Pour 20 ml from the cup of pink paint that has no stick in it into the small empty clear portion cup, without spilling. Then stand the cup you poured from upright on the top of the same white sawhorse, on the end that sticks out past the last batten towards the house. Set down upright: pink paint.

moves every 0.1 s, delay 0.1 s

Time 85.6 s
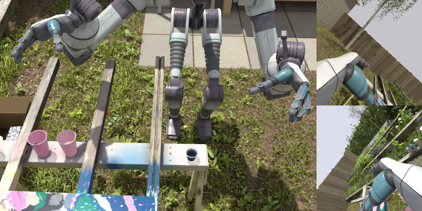C546 R409661461501510400402521501119t521486652i530630654m506630655e406744574 L585679426422517439441513579119t521513652i530370654m506370654e635770541

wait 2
R500501500 L500501500
Re502499503 Le500498504
Re504498505 Le500496507
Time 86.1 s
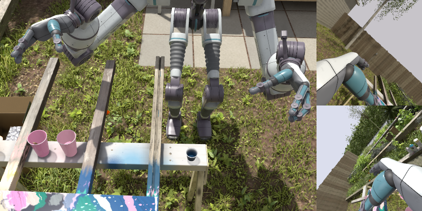C546 R409661461501510400402521501119t521486652i530630654m506630655e406744574 L585680426422517439441513579119t521513652i530370654m506370654e635770541

Re505497507 Le499494509
R500501500e505497508 Le499494510
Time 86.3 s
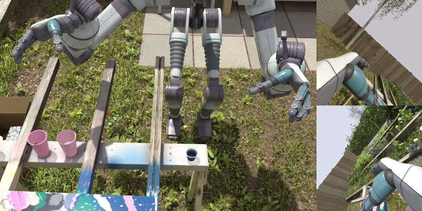C546 R409661461501510400402521501119t521486652i530630654m506630655e406743575 L585680426422517439441513580119t521513652i530370654m506370654e635769542

Re506497509 Le499493512
Re507496510 Le499492513
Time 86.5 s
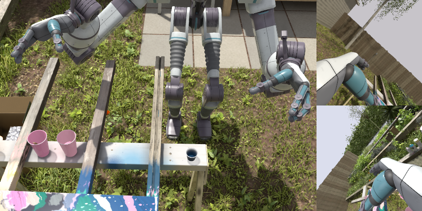C546 R409661461501510400402521501119t521486652i530630654m506630655e407743576 L585680426422517439441513580119t521513652i530370654m506370654e634768544

Re508495511 L500501500e499490514
R500501500e508495512 Le499490515
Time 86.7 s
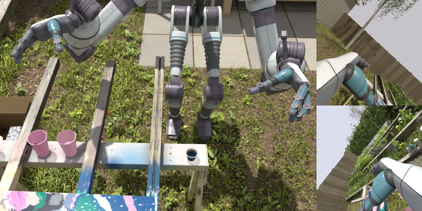C546 R409661461501510400402521501119t521486652i530630654m506630655e408742578 L585679426422517439441513580119t521513652i530370654m506370654e634766547

Re509494513 Le499488516
Re510493514 Le499487517
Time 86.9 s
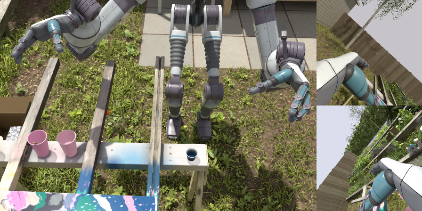C546 R409661461501510400402520501119t521486652i530630654m506630655e410741580 L585680426422517439441513580119t521513652i530370654m506370654e634764550

Re511492514 Le499486517
Re511492514 Le498486517
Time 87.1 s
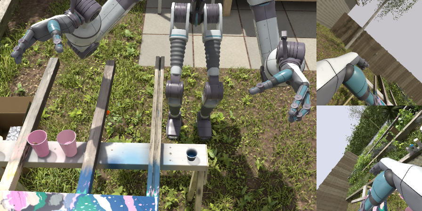C546 R409661461501510400402521501119t521486652i530630654m506630655e412739583 L585680426422517439441513580119t521513652i530370654m506370654e634762553

R500501500e511492514 Le498485517
Re511491515 Le499485517
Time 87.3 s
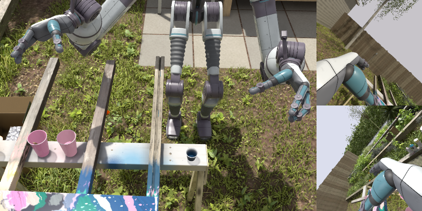C546 R409661461501510400402521501119t521486652i530630654m506630655e414738586 L585680426422517439441513580119t521513652i530370654m506370654e634759556

Re511491514 Le499484516
Re512491513 L500501500e499484516
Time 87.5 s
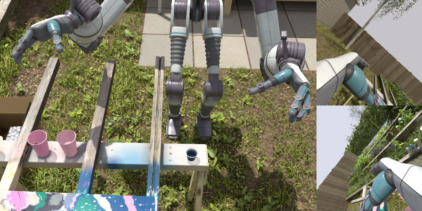C546 R409661461501510400402521501119t521486652i530630654m506630655e416736589 L585680426422517439441513580119t521513652i530370654m506370654e634756560

Re512490513 Le498484515
Re511489514 Le499483515
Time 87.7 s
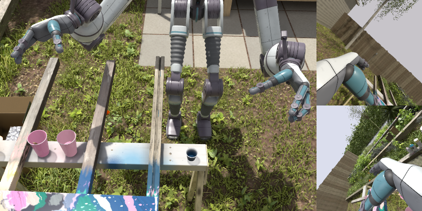C546 R409661461501510400402521501119t521486652i530630654m506630655e418734591 L585680426422517439441513580119t521513652i530370654m506370654e633753563

Re512489514 Le499482515
Re512488514 Le499481515
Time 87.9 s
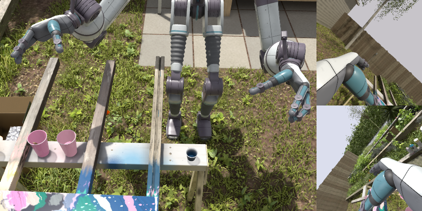C546 R409661461501510400402521502119t521486652i530630654m506630655e421732594 L585680426422517439441513580119t521513652i530370654m506370654e633749566

Re512487514 Le499481515
Re513487513 Le499480514
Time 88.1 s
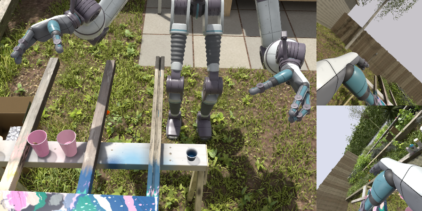C546 R409661461501510400402521501119t521486652i530630654m506630655e423730597 L585680426422517439441513580119t521513652i530370654m506370654e633746569

Re513487513 Le500479514
Re513486513 L500500500e500479514
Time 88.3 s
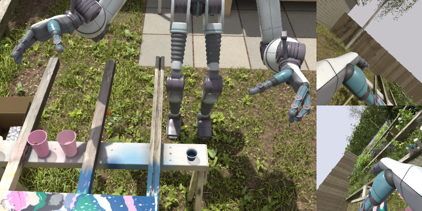C546 R409661461501510400402521501119t521486652i530630654m506630655e425727599 L585680426422517439441513580119t521513652i530370654m506370654e633742572

Re512485513 Le500478513
R500500500e512484513 Le500478513
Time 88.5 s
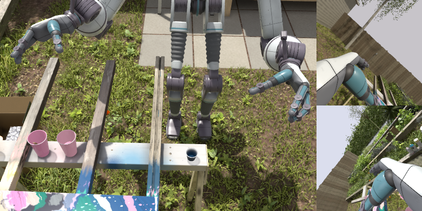C546 R409661461500510400402521502119t521486652i530630654m506630655e428724602 L585680426422517439441513580119t521513652i530370654m506370654e633738575

Re512483513 Le500477513
Re511485511 L500500500e501479511
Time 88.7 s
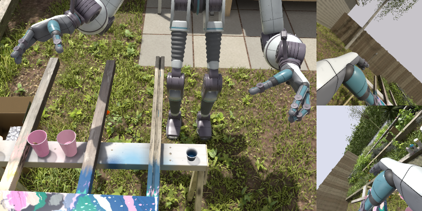C546 R409661461500510400402521502119t521486652i530630654m506630655e430721605 L585680426422517439441513580119t521513652i530370654m506370654e633733577

R499500500e509487509 Le500483508
R500500500e507491506 L500500500e500487506
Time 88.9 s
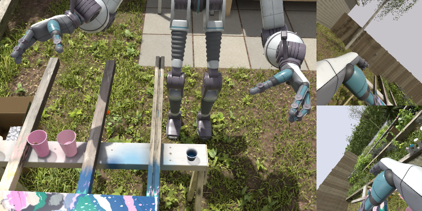C546 R409661461500509400402520501119t521486652i530630654m506630655e433718607 L585680426422517439441513579119t521513652i530370654m506370654e633729580

R500498500e505492504 Le500489504
Re504494503 L500498500
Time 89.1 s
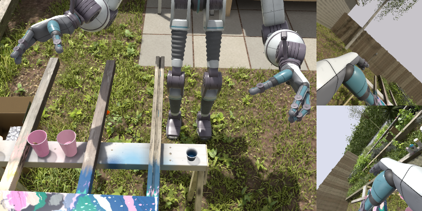C546 R409661461500510400402521502119t521486652i530630654m506630655e434716609 L585680426422517439441513579119t521513652i530370654m506370654e633726581

hold
R500498500
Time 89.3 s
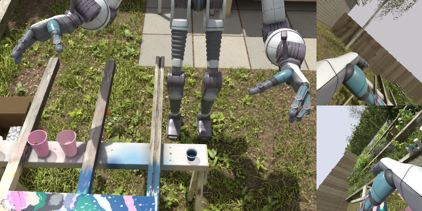C546 R409661461500510400402521502119t521486652i530630654m506630655e435714609 L585680426422517439441513579119t521513652i530370654m506370654e633724582

R500499500
hold
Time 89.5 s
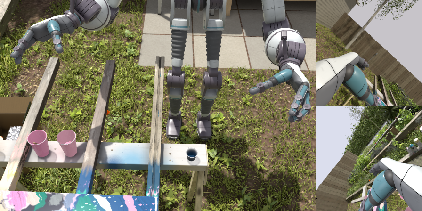C546 R409662461500510400402521502119t521486652i530630654m506630655e435714610 L585680426422518439441513580119t521513652i530370654m506370654e633724582

hold
hold
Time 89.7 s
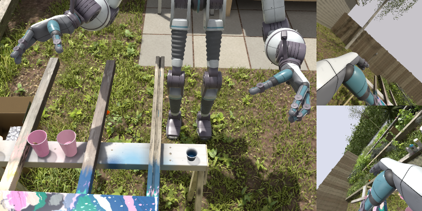C546 R409661461500510400402521502119t521486652i530630654m506630655e435714610 L585680426422518439441513580119t521513652i530370654m506370654e633724582

R503503500501501500500t500503501i500497501m500496500
R507509499502503500500t500507501i500493501m500493500
R514521498504506499500t500510501i500490501m500490500e525510492
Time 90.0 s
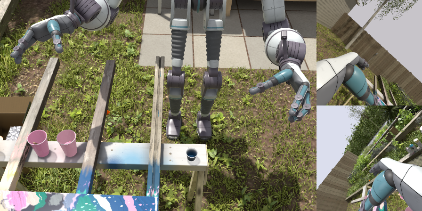C546 R409662461500510401402521502119t521487652i530629654m506629654e436715609 L585680426422518439441513579119t521513652i530370654m506370654e633724582

R520531498506510498500t500511500i500490500m500489500e535514489
R526540497508513498500t500506500i500491500m500490500e544517485
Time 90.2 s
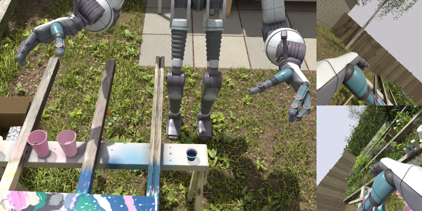C546 R411666461497513401402521506109t522494653i530622655m506623654e440717608 L585680426422518439441513579119t521513652i530370654m506370654e633723582

R529547497509514498500t500508501i500496500m500497500e549519481
R530549496510515497500t500502500i500501500m500499500e551518479
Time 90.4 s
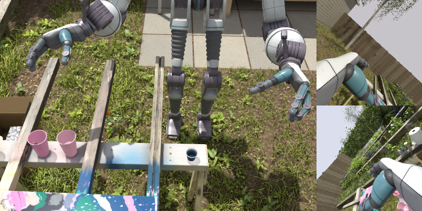C546 R416673461488518402404522515096t522499653i530616655m506616654e448720606 L585680426422518439441513579119t521513652i530370654m506370654e633723582

R529549495510516497500t500502500i500499500m500498500e549514478
R528549494510517497500t500507500i500495500m500496500e543509475
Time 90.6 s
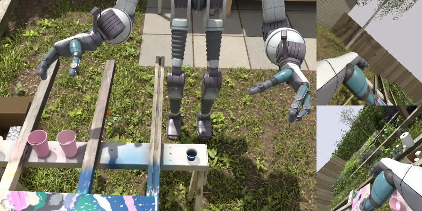C546 R422684460479525405406522526092t522503654i530615655m506616654e458724602 L585680426422518439441513579119t521513652i530370654m506370654e633723582

R527550494511517497500t499500500i500500499m500499500e534505475
R524549493511517497500t500499500i500501500m500499500e532503473
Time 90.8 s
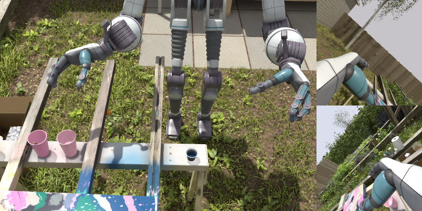C546 R427693459469531410410521538089t522504654i530613655m506613654e467726598 L585679426423517439441513579119t521513652i530370654m506370654e633723582

R521546493511517497500i500501500e534501470
R517545492511517497500
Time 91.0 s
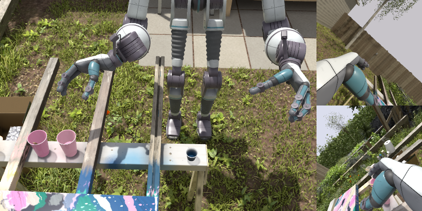C546 R432703459460538417415520550089t521504654i530614654m506613654e473726593 L585680426423518439441513579119t521513652i530370654m506370654e633723582

R514542491512516497500
R509540490512516497500
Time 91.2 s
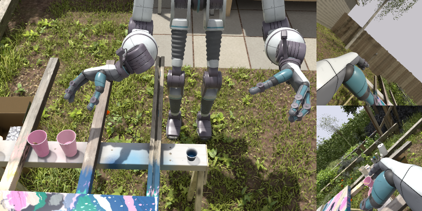C546 R435713457451545425422517561090t521503654i530613655m506613654e481726587 L585680426423518439441513579119t521513652i530370654m506370654e633723582

R505537490511517497500e522490461
R500533489510517497500
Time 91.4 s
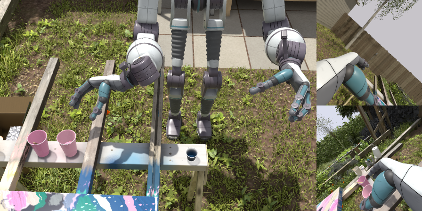C546 R437721456445552435430513570089t521503654i530613655m506613654e487725580 L585680426423518439441513579119t521513652i530370654m506370654e633723582

R496528489510516497500
R493523490510513497500
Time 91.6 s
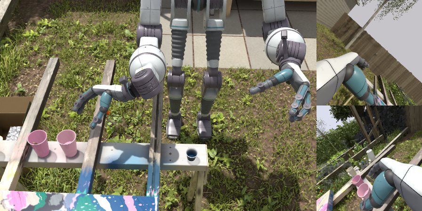C546 R437728454438556445439509579089t521503654i530613655m506613654e490723572 L585679426423518439441513579119t521513652i530370654m506370654e633723582

R492517492508510498500
R493510494505507498500
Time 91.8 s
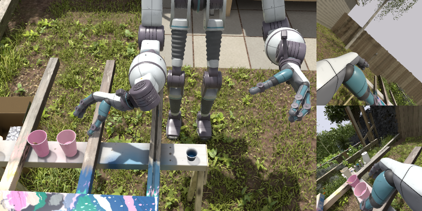C546 R436734453434561456447504585089t521503654i530613655m506613654e493720564 L585680426423518439441513579119t521513652i530370654m506370654e633723582

R495506496503505498500
hold
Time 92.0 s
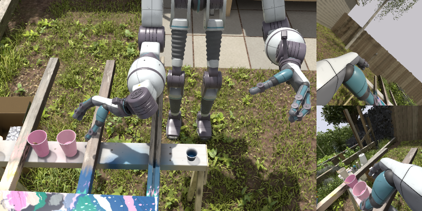C546 R434736451432563462452501587089t521503654i530613655m506613654e493717559 L585680426423518439441513579119t521513652i530370654m506370654e633723582

hold
hold
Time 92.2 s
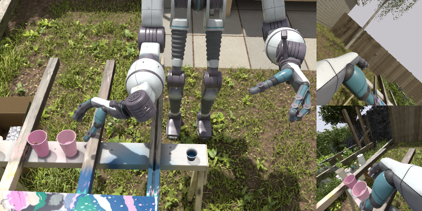C546 R433737451432564465454500589089t521503654i530613655m506613654e493716557 L585680426422518439441513579119t521513652i530370654m506370654e633723582

hold
R500499501
R499499503
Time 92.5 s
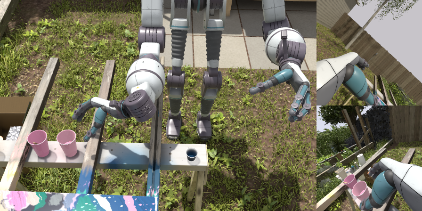C546 R434737451432564464454500589089t521503654i530613655m506613654e493716557 L585680426422518439441513579119t521513652i530370654m506370654e633723582

R498498506
R498499508
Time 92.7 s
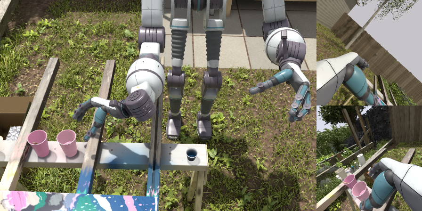C546 R433737452432564464453500588089t521503654i530613655m506613654e493717558 L585680426422518439441513579119t521513652i530370654m506370654e633723582

R498500507
R498502504
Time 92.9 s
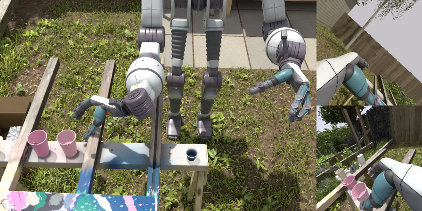C546 R433736453433564464453500588089t521503654i530613655m506613654e493717559 L585679426422517439441513580119t521513652i530370654m506370654e633723582

hold
hold
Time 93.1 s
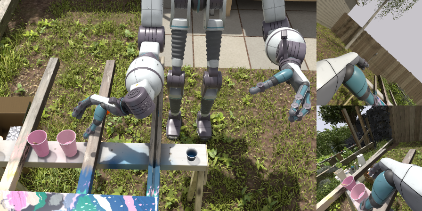C546 R433736454432564464453500588089t521503654i530613655m506613654e492718560 L585679426422517439441513579119t521513652i530370654m506370654e633723582

hold
hold
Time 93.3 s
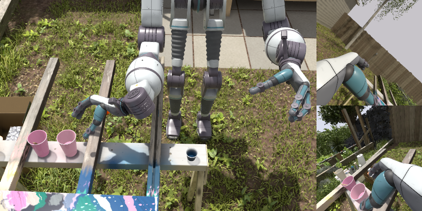C546 R432737454432564464453500588089t521503654i530613655m506613654e492718560 L585680426422518439441513579119t521513652i530370654m506370654e633723582

R496505498t500502500i500497500m500497500
R492511496t500504500i500496500m500495500
R486518493i500495500m500495500
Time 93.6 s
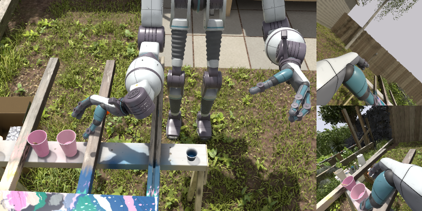C546 R432737454432564464453500588089t521503654i530612655m506612654e492718560 L585679426422517439441513579119t521513652i530370654m506370654e633723582

R482522491t500504500i500495500m500495500
R479524490t500503500i500495500m500495500
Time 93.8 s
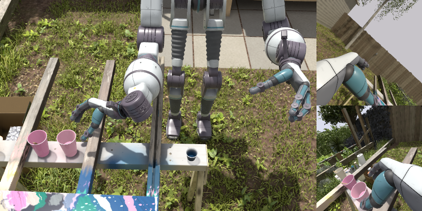C546 R430741453432564464453500589082t522506654i530609655m506608654e491717559 L585679426422518439441513579119t521513652i530370654m506370654e633723582

R480524490t500503500i500495500m500495500
R482521490t500503500i500495500m500495500
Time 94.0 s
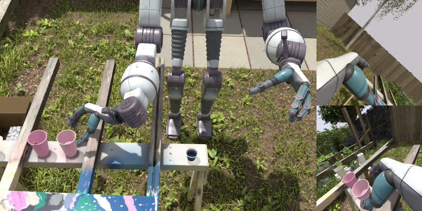C546 R425746451432564465454500589077t522508654i530606655m506605655e489716557 L585680426422518439441513579119t521513652i530370654m506370654e633723582

R484518491t500504500i500495500m500495500
R487512494t500504500i500495500m500495500
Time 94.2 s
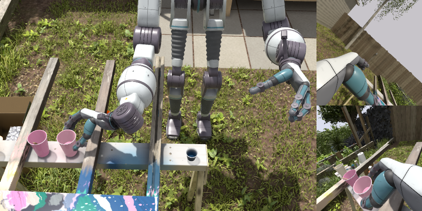C546 R422750448432564465454500589073t522509654i530603655m506602655e488715554 L585680426422518439441513579119t521513652i530370654m506370654e633723582

R492508497t500504500i500495500m500495500
R497503499t500504500i500495500m500495500
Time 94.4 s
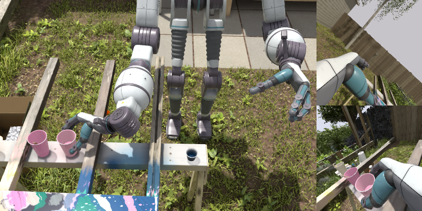C546 R419753447432564464454500589067t522512654i530600655m506599655e486713552 L585679426422518439441513579119t521513652i530370654m506370654e633723582

Rt500504500i500495500m500495500
Rt500504500i500495500m500495500
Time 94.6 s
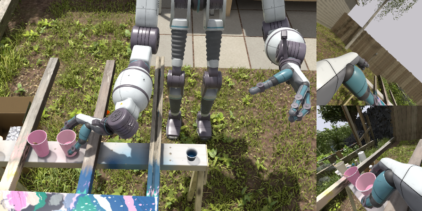C546 R418754447432564464454500589062t522514653i530597655m506596655e486713552 L585679426422518439441513579119t521513652i530370654m506370654e633723582

Rt500504500i500495500m500495500
Rt500505500i500495500m500495500
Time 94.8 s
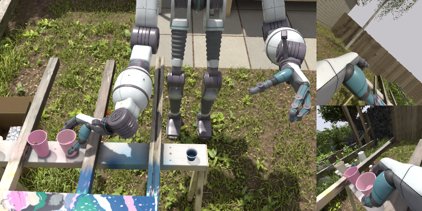C546 R418754447432564464453500589057t522516653i530593655m506593655e486713552 L585679426422517439441513579119t521513652i530370654m506370654e633723582

Rt499500500i500498500m500495500
Rt500504500m500500499
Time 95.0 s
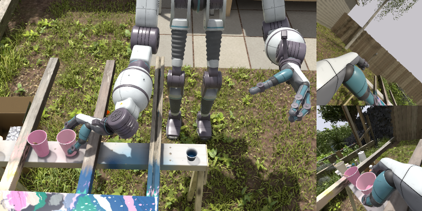C546 R418754447432564464453500588053t522517654i530591655m506590655e486713552 L585679426422517439441513579119t521513652i530370654m506370654e633723582

Rt500508499i500497499m500500499
Ri500496499
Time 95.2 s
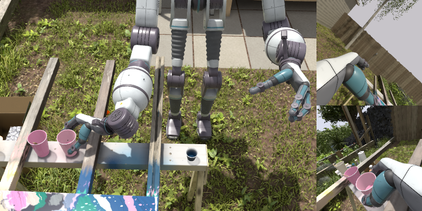C546 R418754447432564464453500588053t521517654i530591655m506590654e486713552 L585679426422517439441513579119t521513652i530370654m506370654e633723582

Rt500509499i500494499m500496500
hold
Rt501507499
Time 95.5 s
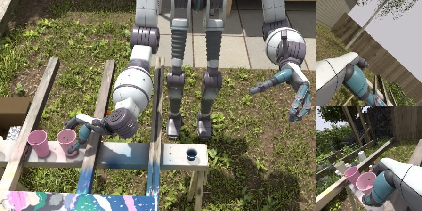C546 R418754447432564464453500588051t521519653i530591654m506591654e486713552 L585679426422518439441513579119t521513652i530370654m506370654e633723582

hold
R500496500
